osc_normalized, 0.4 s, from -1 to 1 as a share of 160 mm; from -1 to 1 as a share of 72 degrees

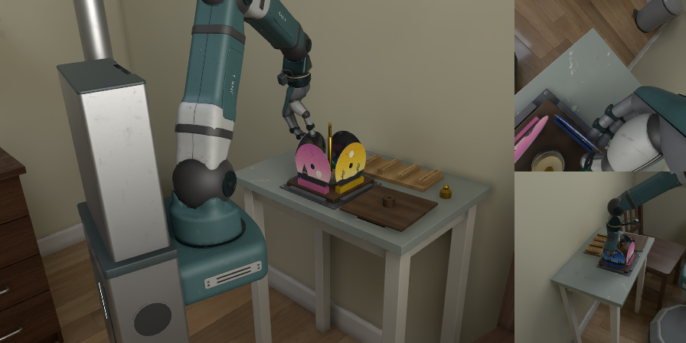R 451 259 132, 25 -51 -82, -13 83 -55, 15, tips 15 31 124, 24 61 126, 7 62 125. Base. Camera -214 -798 565, 40 83 -39, 89 -46 -6

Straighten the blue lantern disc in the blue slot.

[0.000, 0.000, 0.000, 0.000, 0.000, 0.000, 1.00, 0.000, 0.040, 0.001, 0.001, -0.049, -0.005, 0.000, -0.041, 0.001, 0.000, 0.000, 0.000]
